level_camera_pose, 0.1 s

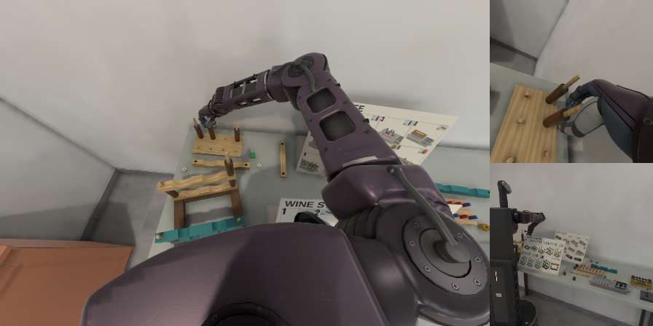R -150 544 456, 0 100 0, -81 0 59, 32, tips 13 18 104, 20 62 105, 5 62 105, -8 34 55, -18 33 50. Base. Camera 647, 0 89 45, 100 0 0
R462636364500600500419500559032t500500500i500500500m500500500r500500500l500500500 B500500500

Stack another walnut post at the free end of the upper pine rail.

R463639364500600500419500559025t500503500i500496500m500496500
